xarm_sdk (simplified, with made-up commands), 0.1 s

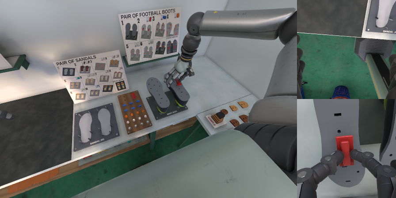R 522 -379 188, 1 4 -100, 1 100 4, 8, tips 0 -13 144, 23 78 145, 0 13 147, -23 78 145. L 453 423 333, 0 0 -100, 0 -100 0, 126, tips 0 76 145, 23 -74 147, 0 -74 147, -23 -74 147. Base. Head -21 53. Camera 123 -27 660, 56 -22 -80, -36 -93 0
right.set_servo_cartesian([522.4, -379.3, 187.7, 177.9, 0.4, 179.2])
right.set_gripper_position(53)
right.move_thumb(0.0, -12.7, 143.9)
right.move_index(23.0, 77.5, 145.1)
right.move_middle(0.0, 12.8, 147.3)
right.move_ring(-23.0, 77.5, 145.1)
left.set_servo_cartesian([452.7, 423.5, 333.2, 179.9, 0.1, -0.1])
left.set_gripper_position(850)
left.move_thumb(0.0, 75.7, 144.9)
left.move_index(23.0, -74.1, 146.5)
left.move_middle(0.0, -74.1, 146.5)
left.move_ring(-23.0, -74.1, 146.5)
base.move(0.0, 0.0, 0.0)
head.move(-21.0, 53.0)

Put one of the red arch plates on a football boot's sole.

right.set_servo_cartesian([516.8, -394.3, 177.8, 178.2, 0.3, 179.1])
right.set_gripper_position(1)
right.move_thumb(0.0, 3.2, 136.8)
right.move_index(23.0, 78.4, 145.0)
right.move_middle(0.0, -14.3, 132.2)
right.move_ring(-23.0, 78.4, 145.0)
left.set_servo_cartesian([453.0, 423.7, 333.0, 180.0, 0.1, 0.0])
base.move(0.1, -0.1, 0.0)
